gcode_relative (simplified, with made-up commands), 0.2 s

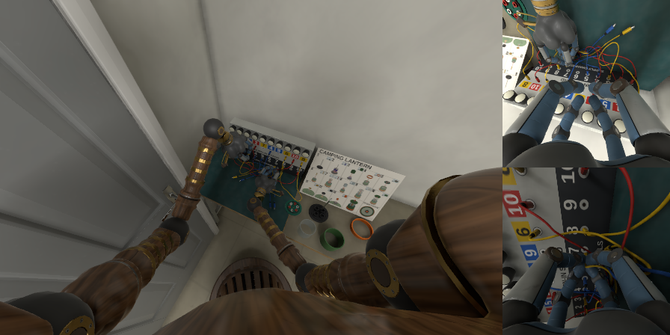R 681 -260 64, 80 -59 -13, 35 62 -70, 1, tips 0 -12 173, 10 -1 172, 0 8 172, -10 0 173. L 689 -88 253, 21 -45 -87, -16 86 -48, 20, tips 0 20 179, 19 0 179, 0 -19 179, -20 0 179. Base. Head -10 54. Camera 108 -14 945, 57 -11 -81, -18 -98 0

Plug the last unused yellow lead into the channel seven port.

T1 G91 G1 X1.6 Y-1.4 Z0.1 A0.0 B0.0 C0.0 S0.0
T1 M100 (thumb) 0.0 5.1 -3.7
T1 M100 (index) -5.7 0.4 -5.5
T1 M100 (middle) 0.0 -5.3 -5.8
T1 M100 (ring) 6.4 -0.3 -5.6
T2 G91 G1 X0.0 Y0.0 Z0.0 A0.0 B0.0 C0.0 S19.5
